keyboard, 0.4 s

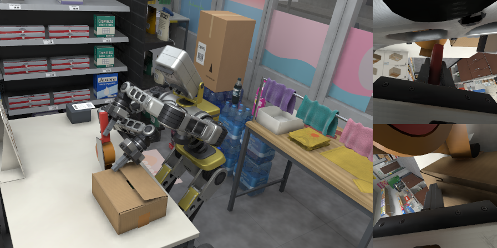R -196 836 1154, -62 56 -55, 53 82 23, 0. L -262 732 1260, -40 77 -50, 54 -24 -80, 22. Base. Camera 956, 5 46 89, 99 -12 0

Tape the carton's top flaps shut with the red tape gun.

L> d2 r12 s1 x22
